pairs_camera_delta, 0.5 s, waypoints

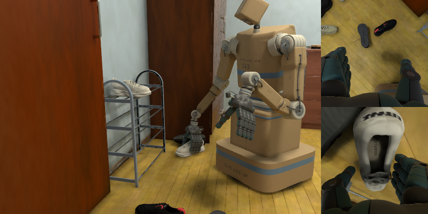R 239 320 2342, -19 98 8, 57 17 -81, 118, tips 0 -73 180, 43 70 184, 14 70 184, -14 70 184, -43 70 184. L 358 108 1426, -35 94 0, -49 -18 85, 156, tips 0 97 180, 43 -93 183, 14 -93 183, -14 -93 183, -43 -93 183. Camera 894, -2 -98 -22

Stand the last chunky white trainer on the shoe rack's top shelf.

R: position x=+0 y=+0 z=+0 rotation rx=-0.1 ry=+0.0 rz=+0.2 grip=-28 thumb thumb_x=+0 thumb_y=+15 thumb_z=+0 index index_x=+0 index_y=-15 index_z=+0 middle middle_x=+0 middle_y=-15 middle_z=+0 ring ring_x=+0 ring_y=-15 ring_z=+0 little little_x=+0 little_y=-15 little_z=+0 | L: rotation rx=+0.1 ry=+0.0 rz=+0.0
